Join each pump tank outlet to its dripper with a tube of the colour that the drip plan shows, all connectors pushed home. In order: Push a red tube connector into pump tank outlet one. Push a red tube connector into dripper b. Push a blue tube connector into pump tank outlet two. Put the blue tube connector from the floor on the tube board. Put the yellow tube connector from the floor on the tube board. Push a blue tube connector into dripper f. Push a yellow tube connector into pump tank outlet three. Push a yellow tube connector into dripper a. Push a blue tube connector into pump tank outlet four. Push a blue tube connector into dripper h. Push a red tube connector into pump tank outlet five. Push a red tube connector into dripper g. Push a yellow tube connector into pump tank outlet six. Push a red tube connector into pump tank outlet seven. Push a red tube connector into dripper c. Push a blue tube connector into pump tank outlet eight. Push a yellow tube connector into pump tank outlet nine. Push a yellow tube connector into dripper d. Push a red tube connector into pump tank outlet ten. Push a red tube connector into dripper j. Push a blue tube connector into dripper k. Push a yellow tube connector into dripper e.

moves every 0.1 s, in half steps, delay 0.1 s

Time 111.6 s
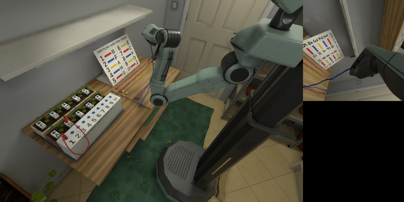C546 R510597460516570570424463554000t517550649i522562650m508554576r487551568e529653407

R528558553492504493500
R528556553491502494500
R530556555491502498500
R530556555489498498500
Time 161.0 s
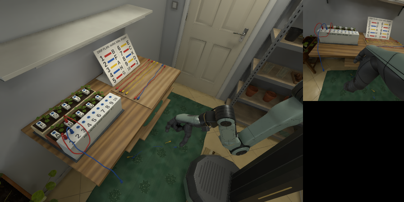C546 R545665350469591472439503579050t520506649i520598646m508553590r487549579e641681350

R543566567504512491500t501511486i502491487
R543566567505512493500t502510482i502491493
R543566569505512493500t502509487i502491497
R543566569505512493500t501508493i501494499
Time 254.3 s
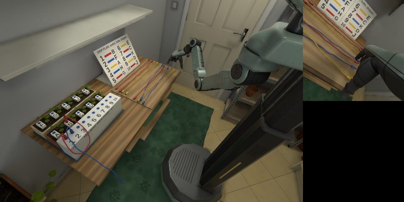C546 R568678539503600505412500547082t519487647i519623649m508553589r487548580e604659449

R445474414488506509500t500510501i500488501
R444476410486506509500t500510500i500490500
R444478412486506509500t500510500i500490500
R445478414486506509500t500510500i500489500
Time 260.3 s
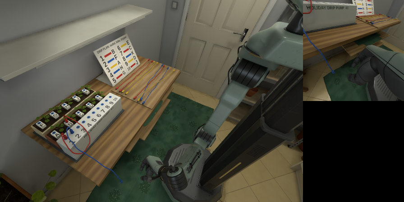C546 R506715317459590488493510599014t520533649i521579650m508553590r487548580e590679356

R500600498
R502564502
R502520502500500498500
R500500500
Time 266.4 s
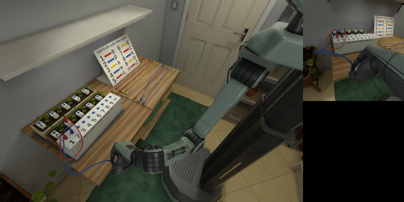C546 R470664313459589480459502591000t519543648i522570649m508554575r487552568e564664342

R458402503499492504500
R460402502501492504500
R460400502501492504500t501510497i501490497
R460400502499492504500t501506499i501495499r500500499
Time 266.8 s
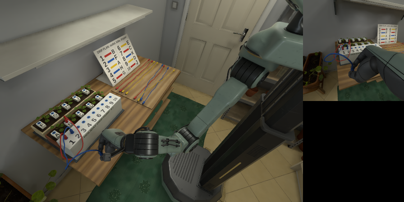C546 R461642314458588477454501589000t520543648i521570650m508554575r487552568e552653337

R460402502499492504500t501504499i501496499m500500501r499500500
R460402502499490504500
R460402502498490502500m500500502r500499501
R468424503500494502500
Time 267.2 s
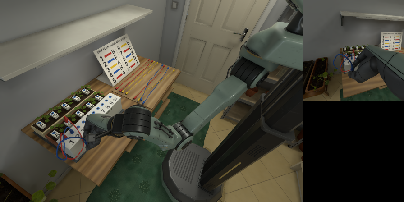C546 R451620314458587474447500585001t520542648i522571650m508554577r486551568e540639334

R486464501
Rt501506498i501493498
Rm500500499r500501500
hold
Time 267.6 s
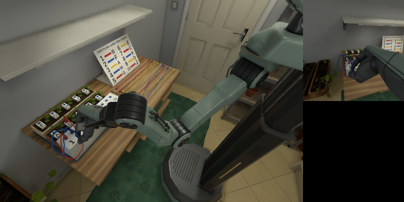C546 R450615314458587474447500585001t521542648i522571650m508554577r486551568e538635334

Rt500505499i500495498
Ri500495499
Rm500500501 B507500500
Rt501505499r500499501 B520500500
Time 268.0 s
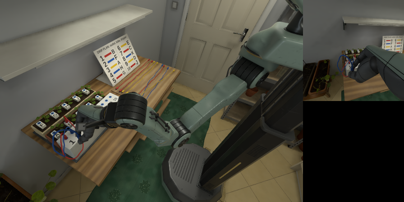C546 R449615314457587474447500585001t520542648i521571650m508554577r486552568e537635334

B533500500
B543500500
B549500500
B551500501
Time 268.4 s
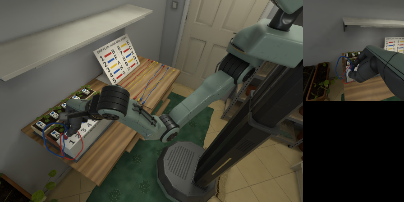C546 R433615323458587474447500585001t520542648i521571650m508554577r486551569e522635343

B547500501
B539500500
B529500500
B516500500
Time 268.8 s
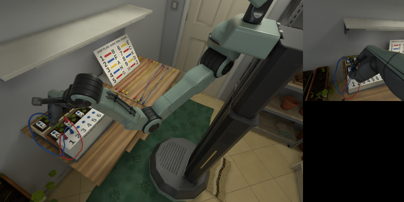C546 R417616331458587473446500584001t520542648i521571650m508554577r486551569e506635351

hold
hold
hold
hold
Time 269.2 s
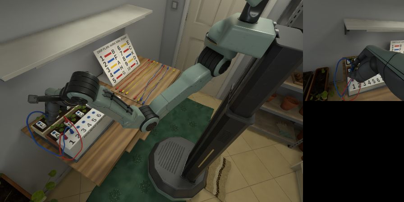C546 R417615331458587473446500584001t520542648i521571650m508554577r486551569e505635351

hold
hold
hold
hold
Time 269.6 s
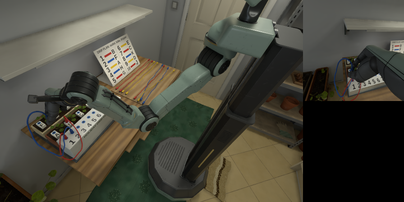C546 R416615332458587473447500585001t520542648i521571650m508554577r486551569e505635352

hold
hold
R473522508
R448546513
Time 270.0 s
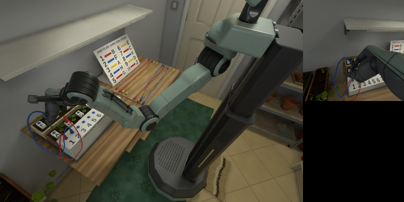C546 R414617332458587474447500585001t520542648i521571650m508554577r486551569e504636352

R436554516t500505499i501494498
R436554516t500507498i501492497r500501499
R437552519t500508497i501491497m500500499
R439550523t501510497i502490497
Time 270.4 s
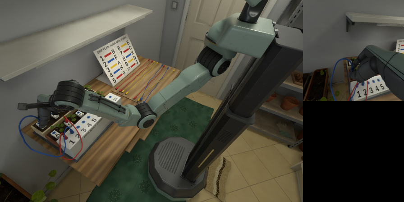C546 R400629336458587474446500584001t520542648i521570650m508554577r486552568e502636358

R441548531t501511497i502489497r500500499
R440548537t501513496i502488496
R442544543
R444542546t502513496i502487496
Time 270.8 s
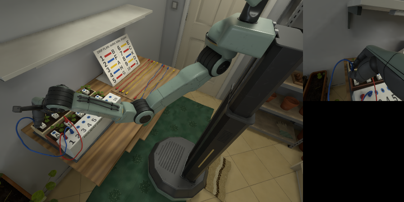C546 R387640343458587474447500585000t519543648i522570650m509554576r486552567e498636364

R447540548
R450540552
R456540554
R465538556
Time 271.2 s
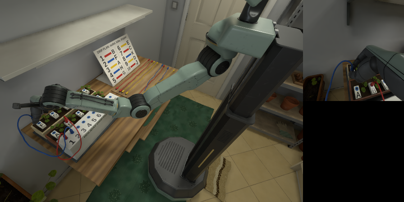C546 R376649354458587473446500584000t520543648i522570650m509554576r486552567e495634371

R476536558
R484534561
R490532561
R494526557
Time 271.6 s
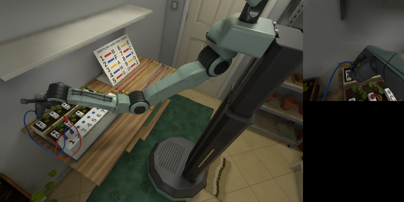C546 R372657368458587473446500584000t520543648i522570650m509554576r486552567e495637378

R497516533
hold
hold
R502500500
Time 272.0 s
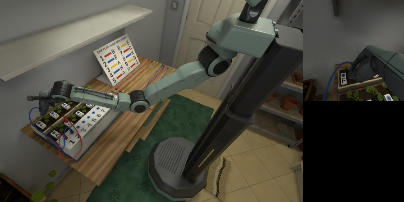C546 R372659372458587473446500584000t520543648i522570650m509554576r486552567e495639381

hold
hold
hold
hold
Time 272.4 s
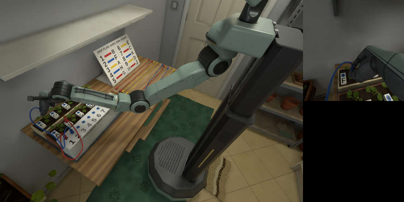C546 R372659372458587473447500584000t520543648i522570650m509554576r486552567e495639381

hold
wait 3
R476506485496500501500
R453514471494502501500
R459524472496502501500t503513496m500501499
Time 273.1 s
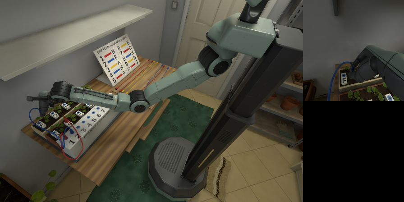C546 R368660370457586472447501585000t520543648i522570650m509554576r486552567e492633379

R476536483498500500500
R490532492
R497518496
hold
